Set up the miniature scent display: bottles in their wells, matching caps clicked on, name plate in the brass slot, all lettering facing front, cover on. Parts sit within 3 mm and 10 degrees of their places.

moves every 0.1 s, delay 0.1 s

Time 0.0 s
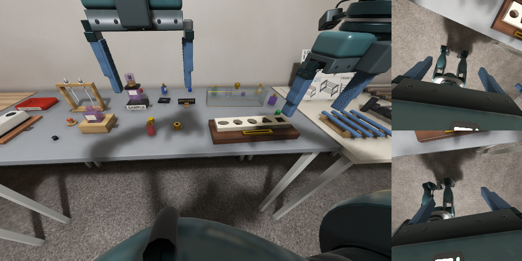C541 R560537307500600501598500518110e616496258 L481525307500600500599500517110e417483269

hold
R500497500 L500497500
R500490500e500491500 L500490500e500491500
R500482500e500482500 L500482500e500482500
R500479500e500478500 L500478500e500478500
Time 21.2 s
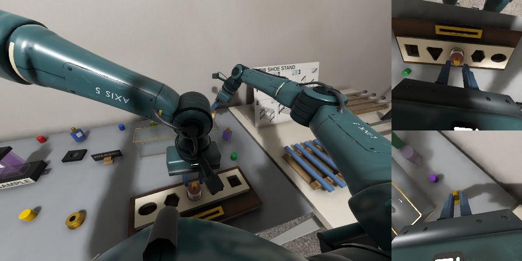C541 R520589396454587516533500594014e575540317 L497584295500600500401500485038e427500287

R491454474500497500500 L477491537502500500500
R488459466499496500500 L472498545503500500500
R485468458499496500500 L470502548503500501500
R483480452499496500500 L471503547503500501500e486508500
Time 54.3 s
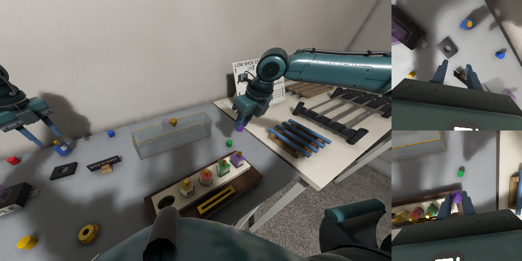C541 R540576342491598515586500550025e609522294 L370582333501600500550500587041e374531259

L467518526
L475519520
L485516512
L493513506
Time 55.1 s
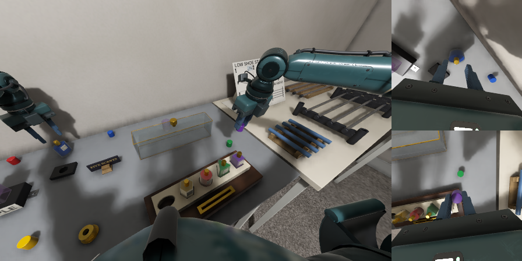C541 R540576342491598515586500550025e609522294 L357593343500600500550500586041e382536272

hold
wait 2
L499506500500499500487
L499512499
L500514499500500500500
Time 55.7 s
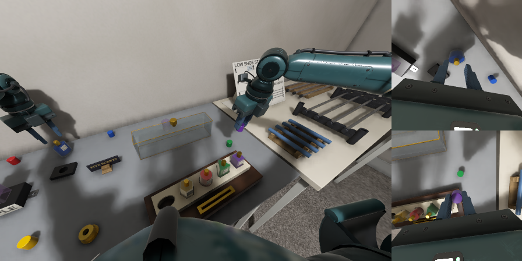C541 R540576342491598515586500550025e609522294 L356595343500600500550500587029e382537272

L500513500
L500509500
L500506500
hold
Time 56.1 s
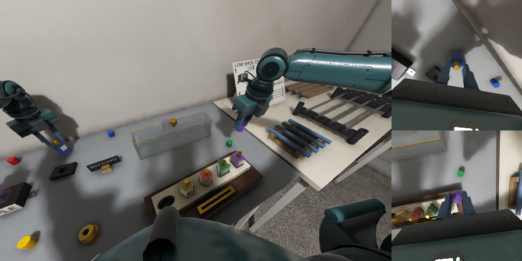C541 R540576342491598515586500550025e609522294 L357599343500600500550500587028e381539272

hold
L500500500500500500472
hold
hold
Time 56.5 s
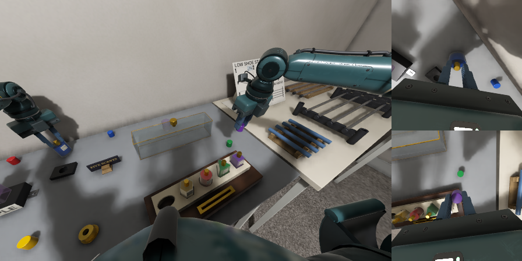C541 R540576342491598515586500550025e609522294 L356599343500600500550500587016e381539272

hold
hold
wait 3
L501492500
L503483499
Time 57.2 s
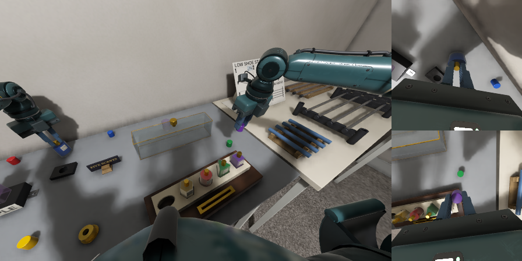C541 R540576342491598515586500550025e609522294 L357599343500600500550500587014e381539272

L514475494501502500500
L526472488501505500500
L538477482500508500500e483484473
L546483479499509500500
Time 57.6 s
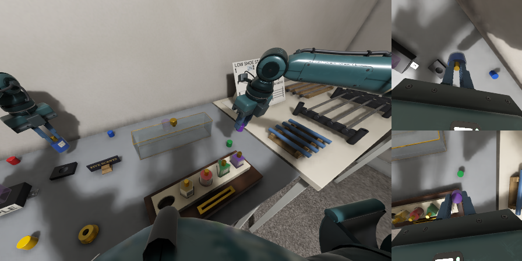C541 R540576342491598515586500550025e609522294 L364589340500600501554499584014e376533263

L550488477499510500500
L550489477500510499500
L549489477500510499500
L550489477499510500500
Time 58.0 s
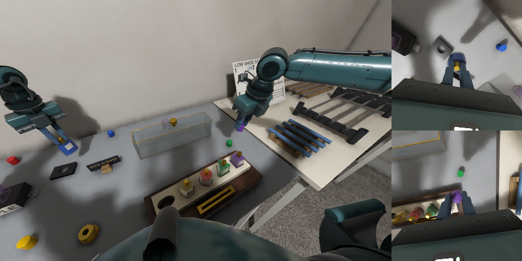C541 R540575342491598515586500550025e609522294 L385584330500600501565500576014e371530254

L551490477499510500500
L550491478500510499500
L550491478500510499500
L550490477499510500500e504491506
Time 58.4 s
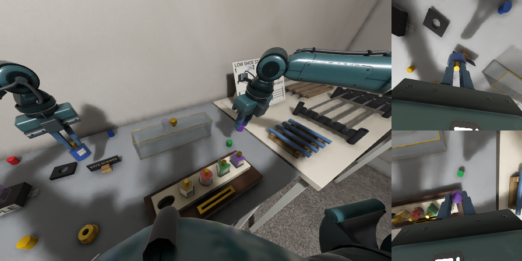C541 R540575342491598515586500550025e609522294 L406580320500600501576500565014e371529253

L551490478499510500500e506490510
L551490478500510500500e507490512
L550491478500510499500e510489515
L549491478500509499500
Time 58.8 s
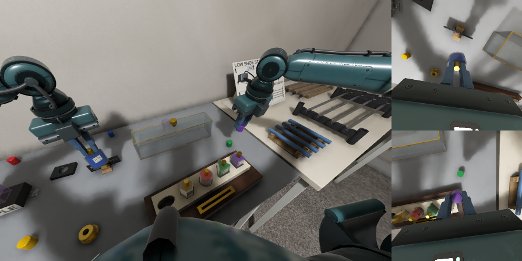C541 R540576342491598515586500550025e609522294 L424576311499600501583500555014e373526256

L550491477499509500500
L550490478499510500500
L550490478500510500500
L550490478500510499500
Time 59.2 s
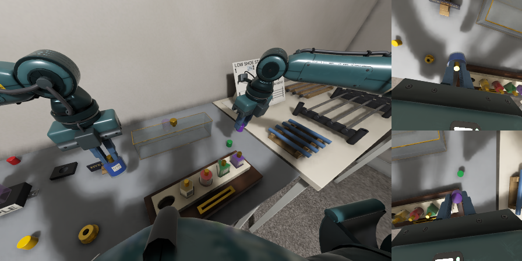C541 R540576342491598515586500550025e609522294 L448572300499600500591501541014e382519268

L550491477500510499500e531482527
L549494478500510500500e535482527
L547503479500510500500e537488527
L542515482500509499500e536497526
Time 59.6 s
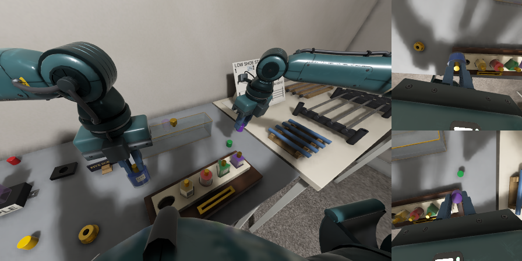C541 R540576342491598515586500550025e609522294 L469569291499600501596501527014e397513280

L527526489500507499500e524506520
L511532495500504500500
L502526499499502500500
L500516500
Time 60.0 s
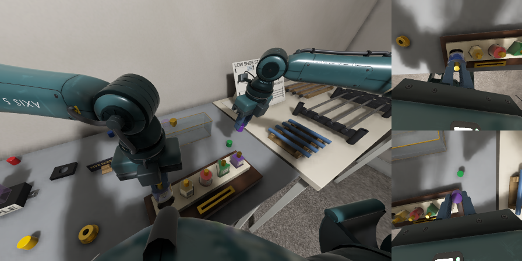C541 R540576342491598515586500550025e609522294 L479580286499600500598501519014e404517286

L500509501
L500505501
L500502500
hold
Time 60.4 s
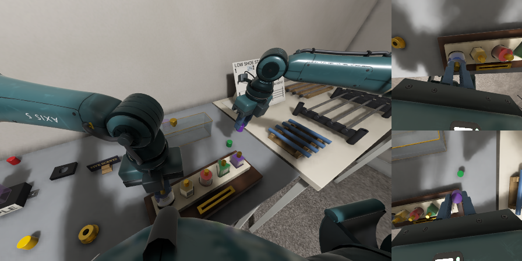C541 R540576342491598515586500550025e609522294 L479584286500600500598500518014e404518287

hold
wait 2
L499503499
L499507499
L499509499500501499500
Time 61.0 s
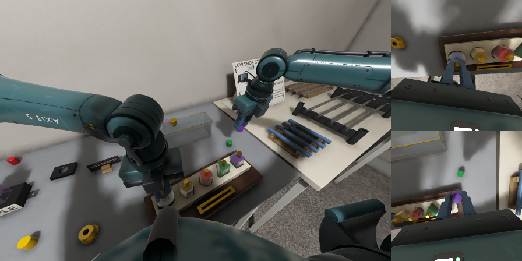C541 R540576342491598515586500550025e609522294 L478585286500600500598500518014e404519287

L499509499
L499510500500500500500
L500509500
L501508500
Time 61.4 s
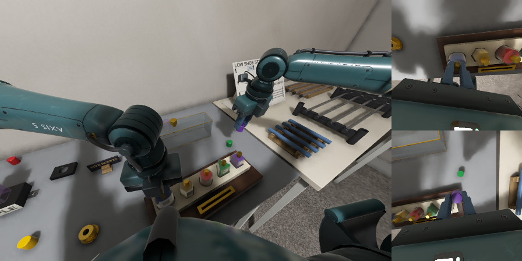C541 R540576342491598515586500550025e609522294 L478588286500600500598500518014e403521288

L500506500
hold
L500502500
hold
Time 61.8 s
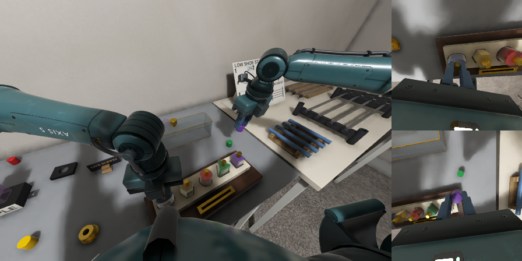C541 R540576342491598515586500550025e609522294 L478591286500600500598500518014e404522288

hold
L500502500500500500513
hold
hold
hold
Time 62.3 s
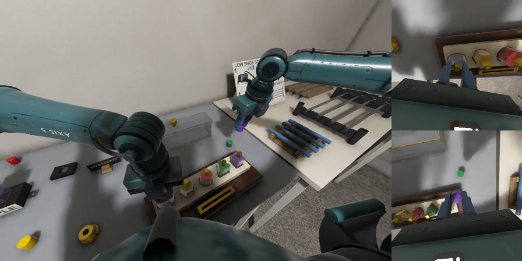C541 R540576342491598515586500550025e609522294 L478591286500600500598500518027e404522288

R500496499 L500496500
R500491498 L500490500
R498489490 L496483501501500500522
R496493476 L490478502
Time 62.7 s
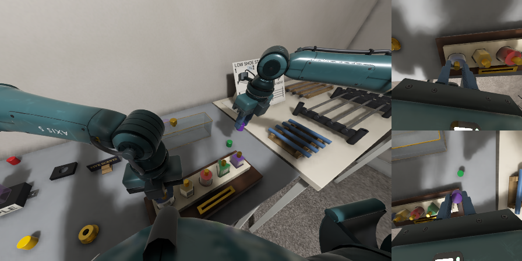C541 R540573341491598515586500550025e610521294 L478588286500600500598500518027e403521287

R494500464 L478481505501497500500e479491482
R493506458 L463490510502494501500e465496473
R493512463 L452497513503492501500e459504466
R495516473 L446500514503491501500e457509460
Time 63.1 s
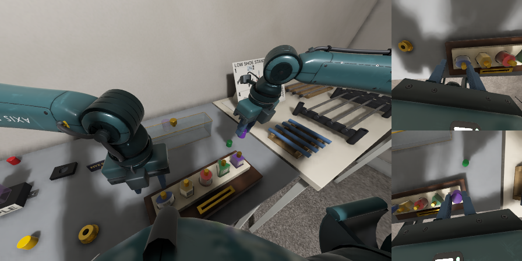C541 R537574326491598516586500550025e613521290 L467582289500600503597500523049e389519277

R497516484 L446501515504491501500e461511458
R499512493 L447502515504490502500e467511459
R500508498 L448502514504490502500e473511460
R500505500 L447502514504490502500e477511460
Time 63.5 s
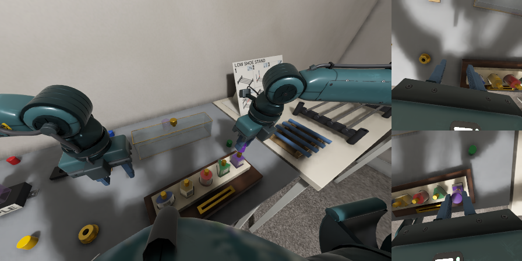C541 R536580320491598516586500550025e613523290 L444582295498600508593499537049e374524258

R500503500 L447501514504490502500
L447501515503490502500
L448501515503490503500
L447502514503490503500
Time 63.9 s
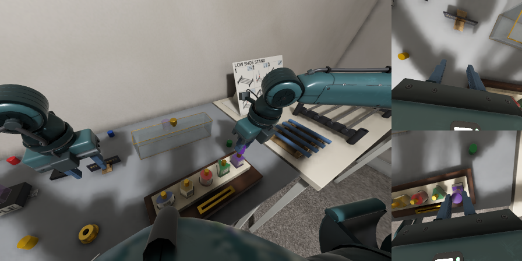C541 R536581320491598516586500550025e613523290 L421583302494599512587499550049e367529244

L446502514504490503500
L446502514504490503500
L448501514504490503500
L447501515503490503500
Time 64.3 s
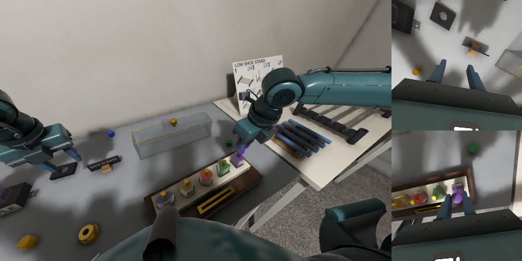C541 R536581320491598516586500550025e613523290 L398584308488598516578500562049e365533234

L446501515503490503500e499501492
L447501514503490503500e499500494
L447501514503490504500e500500499
R500500500 L447501514503490504500e500501501
